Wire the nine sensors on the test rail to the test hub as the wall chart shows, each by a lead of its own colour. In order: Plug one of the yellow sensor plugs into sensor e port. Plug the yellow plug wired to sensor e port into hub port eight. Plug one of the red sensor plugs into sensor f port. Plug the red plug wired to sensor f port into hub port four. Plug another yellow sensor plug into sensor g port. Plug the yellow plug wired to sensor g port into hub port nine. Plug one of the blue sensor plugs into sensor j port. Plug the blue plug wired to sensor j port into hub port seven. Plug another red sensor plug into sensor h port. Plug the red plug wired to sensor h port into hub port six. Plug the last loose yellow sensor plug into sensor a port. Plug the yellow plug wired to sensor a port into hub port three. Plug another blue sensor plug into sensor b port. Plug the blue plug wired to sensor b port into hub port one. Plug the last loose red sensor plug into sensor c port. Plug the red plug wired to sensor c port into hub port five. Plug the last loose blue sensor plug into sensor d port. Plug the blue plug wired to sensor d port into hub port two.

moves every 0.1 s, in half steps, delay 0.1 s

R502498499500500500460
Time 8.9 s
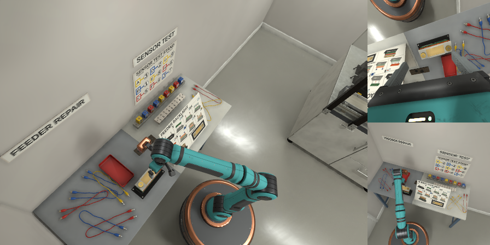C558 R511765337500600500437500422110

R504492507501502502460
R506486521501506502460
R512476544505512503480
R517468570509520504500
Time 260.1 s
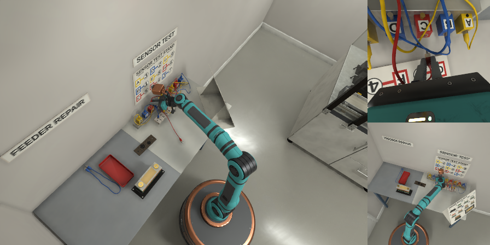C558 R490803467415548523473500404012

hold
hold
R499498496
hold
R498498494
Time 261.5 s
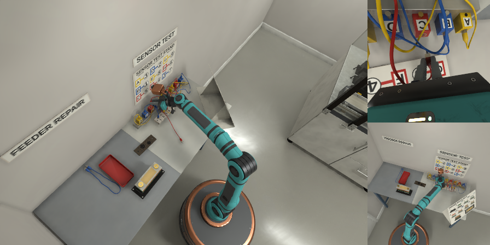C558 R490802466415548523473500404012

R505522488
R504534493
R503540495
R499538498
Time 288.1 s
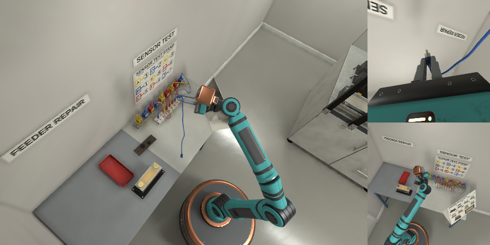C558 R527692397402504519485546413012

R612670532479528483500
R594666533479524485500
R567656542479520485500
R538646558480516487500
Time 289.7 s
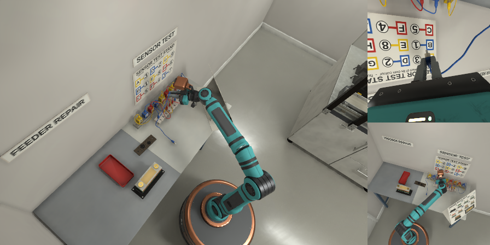C558 R516761456410536525480516404012

R422604604488498493500
R435608590486498493500
R447612572486498493500
R459616555486498493500
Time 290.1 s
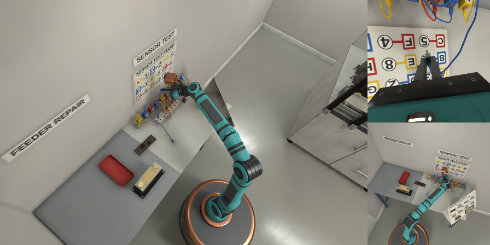C558 R504777473411541521481510402012

R471614537486500493500
R482608524486500493500
R490592511488500493500
R495574503490500492500
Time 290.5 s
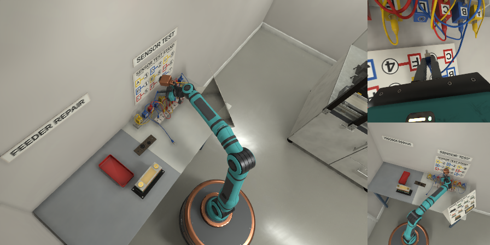C558 R500794479413545518482503402012

R498550501
R499528498
R501512498
hold
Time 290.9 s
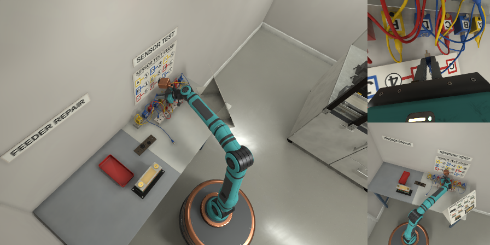C558 R499803480414548516482500402012

hold
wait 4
R498498494
R498498492
hold
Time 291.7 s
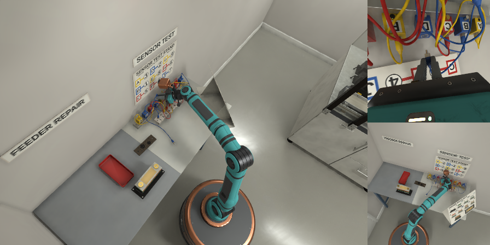C558 R499803480414548516482500402012

hold
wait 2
R498504499
R496514499
R496526499
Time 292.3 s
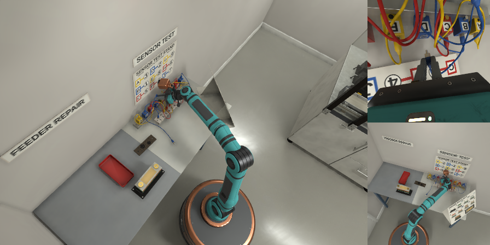C558 R499803479414548516482500402012

R498532499
R499532498
R499528496
R499524496
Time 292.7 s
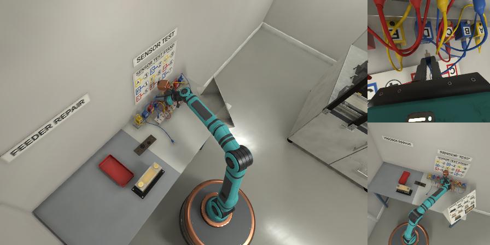C558 R499807480414548516482500402012

R499518496
R501516498
R501514498
R501516498
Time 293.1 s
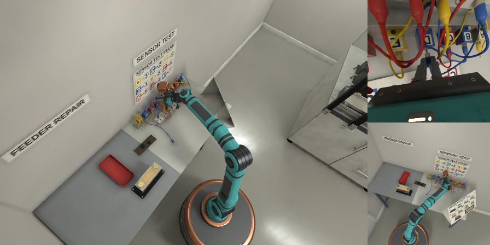C558 R498811479414548516482500402012

R499518498
R499520498
R499520498
R499518498
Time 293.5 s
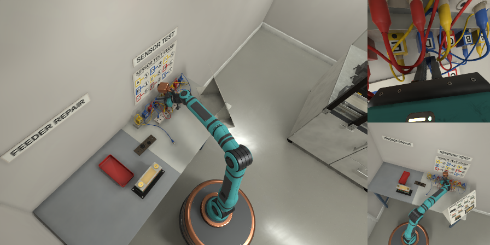C558 R499813479414548516482500402012

hold
hold
R499504498499500498514
R499500498499500496509
